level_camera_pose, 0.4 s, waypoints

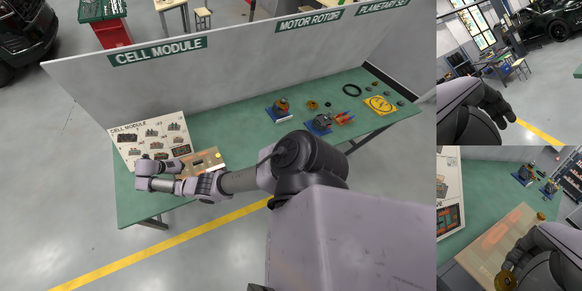R -230 838 350, -1 100 0, 86 0 52, 22, tips 15 29 124, 22 67 124, 5 65 125, -12 43 56, -28 40 51. L -121 730 -325, -27 94 19, 95 29 -9, 42, tips 15 -18 124, 23 -75 125, 5 -75 125, -13 -76 122, -34 -76 109. Base. Camera 1787, 0 86 52, 100 0 0
R442710337499600500586500552022t500500500i500500500m500500500r500500500l500500500 L470682169473594519595529491042t500500500i500500500m500500500r500500500l500500500 B500500500

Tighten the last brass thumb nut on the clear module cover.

R443710337500600500549500587025t500499499i500502500m500502500l500499501 Lm500501500
